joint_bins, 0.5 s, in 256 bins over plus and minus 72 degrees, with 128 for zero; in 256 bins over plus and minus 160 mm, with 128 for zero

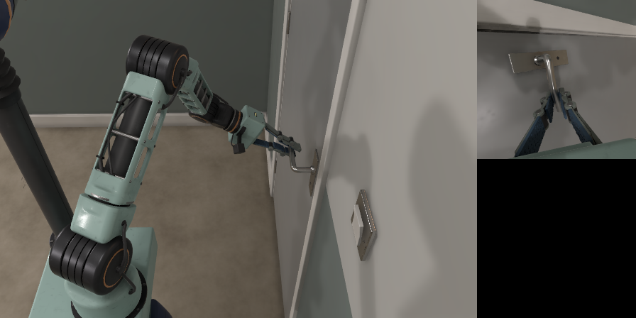R joints -64 46 6 102 -89 57 44, 447 456 1016, 85 -3 -52, -52 -10 -85, 15. Torso joints 435. Camera 281 -420 1896, 1 69 -72, 100 -2 0

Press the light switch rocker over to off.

128 127 128 129 128 128 129 92 128
